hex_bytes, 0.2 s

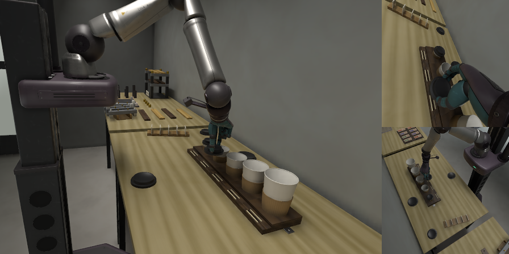R 111 319 792, 0 100 0, 32 0 95, 52, tips 16 14 125, 24 81 125, 6 81 125, -10 42 58, -22 41 52. Base. Camera 448, 2 30 95, 100 -7 0

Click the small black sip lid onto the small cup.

7D4A378078008008009BB800800800800800800800800800800800800800800800800800800
